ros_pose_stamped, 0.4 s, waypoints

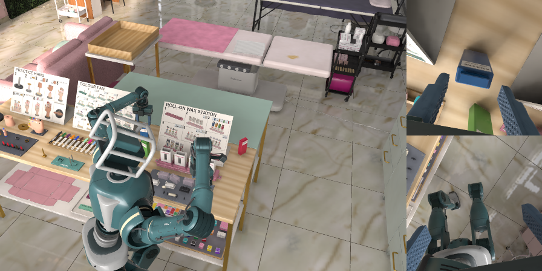R 311 -166 390, 0 0 -100, 0 -100 0, 110. L 336 643 135, -1 0 -100, 81 -59 -1, 59. Base. Camera -165 -1052 1466, 37 68 -63, 89 -45 4
right_pose: {position: {x: 0.3107, y: -0.1663, z: 0.3900}, orientation: {x: -1.000, y: 0.000, z: 0.000, w: 0.000}}
right_gripper: {position: 0.1100}
left_pose: {position: {x: 0.3364, y: 0.6433, z: 0.1348}, orientation: {x: -0.890, y: -0.455, z: 0.003, w: 0.003}}
left_gripper: {position: 0.0594}
base: {forward: 0.0000, left: 0.0000, turn_left: 0.000}

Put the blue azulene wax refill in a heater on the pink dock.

right_pose: {position: {x: 0.3106, y: -0.1664, z: 0.3900}, orientation: {x: -1.000, y: 0.000, z: 0.000, w: 0.000}}
left_pose: {position: {x: 0.3350, y: 0.6427, z: 0.0966}, orientation: {x: -0.891, y: -0.455, z: -0.002, w: 0.003}}
left_gripper: {position: 0.0684}
base: {forward: -0.0001, left: 0.0001, turn_left: 0.000}
